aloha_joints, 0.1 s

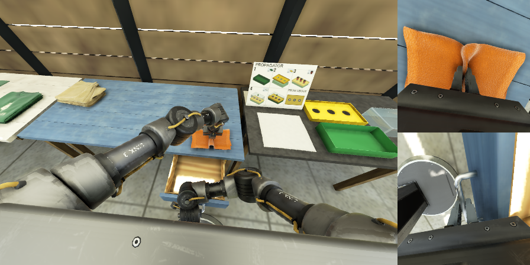R joints 38 -10 -107 85 -83 -60 103, 227 44 708, 19 -1 -98, 98 -3 19, 12. L joints 73 -22 -128 26 -54 6 -26, 637 -30 820, 26 2 -97, 6 -100 -1, 8. Torso joints 823. Base. Head 5 52. Camera 126 6 1511, 61 5 -79, 9 -100 0
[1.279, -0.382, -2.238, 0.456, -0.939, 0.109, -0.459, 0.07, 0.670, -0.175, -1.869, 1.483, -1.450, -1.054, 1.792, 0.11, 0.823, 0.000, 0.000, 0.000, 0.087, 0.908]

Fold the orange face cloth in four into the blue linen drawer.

[1.289, -0.372, -2.224, 0.483, -0.943, 0.095, -0.452, 0.04, 0.662, -0.175, -1.867, 1.484, -1.448, -1.049, 1.800, 0.00, 0.822, 0.000, 0.000, 0.000, 0.087, 0.907]
